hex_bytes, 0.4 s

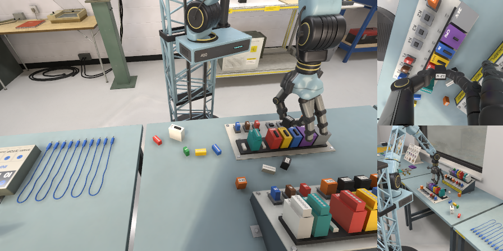R 341 441 504, 3 100 -6, 52 -6 -85, 21, tips 0 -23 175, 30 104 173, 0 21 177, -30 95 176. Camera 585, -2 68 73, 100 3 0

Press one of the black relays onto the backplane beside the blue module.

A606C38757F286C17FF5C800800800800800800800800800800800800
